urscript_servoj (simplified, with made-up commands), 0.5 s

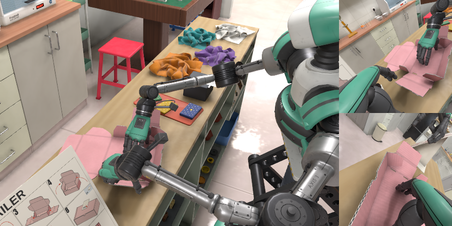R joints 58 21 -55 69 79 -65 -50, 558 -21 13, 2 3 -100, 18 98 3, 96, tips 15 -16 122, 21 105 125, 4 109 123, -13 107 122, -28 103 103. L joints 78 61 -70 87 102 -59 -13, 559 241 148, -14 -19 -97, -80 60 -1, 85, tips 15 2 125, 24 -95 126, 6 -99 125, -10 -40 66, -22 -38 59. Torso joints 249. Base. Camera 410 885 873, 5 -80 -59, -99 -10 5
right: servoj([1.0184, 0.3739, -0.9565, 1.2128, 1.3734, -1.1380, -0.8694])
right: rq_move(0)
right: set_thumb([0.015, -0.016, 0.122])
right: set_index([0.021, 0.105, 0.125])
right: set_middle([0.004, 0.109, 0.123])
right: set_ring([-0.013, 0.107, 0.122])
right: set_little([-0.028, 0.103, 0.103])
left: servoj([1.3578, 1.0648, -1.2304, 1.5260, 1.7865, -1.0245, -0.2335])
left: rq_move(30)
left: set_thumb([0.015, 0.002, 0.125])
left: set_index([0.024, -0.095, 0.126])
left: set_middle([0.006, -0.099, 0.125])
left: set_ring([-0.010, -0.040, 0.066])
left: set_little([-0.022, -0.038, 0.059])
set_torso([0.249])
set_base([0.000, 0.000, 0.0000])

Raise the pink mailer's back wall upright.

right: servoj([1.0103, 0.3545, -0.9698, 1.1603, 1.3710, -1.1358, -0.8968])
right: rq_move(10)
right: set_thumb([0.015, -0.010, 0.124])
right: set_index([0.022, 0.104, 0.125])
right: set_middle([0.004, 0.106, 0.125])
right: set_little([-0.028, 0.104, 0.102])
left: servoj([1.3750, 0.8677, -1.2172, 1.3719, 1.7545, -1.0534, -0.5451])
left: rq_move(146)
left: set_thumb([0.015, -0.020, 0.124])
left: set_index([0.024, -0.074, 0.126])
left: set_middle([0.006, -0.076, 0.125])
left: set_ring([-0.010, -0.040, 0.067])
left: set_little([-0.021, -0.038, 0.059])
set_torso([0.248])
set_base([0.000, 0.000, 0.0001])
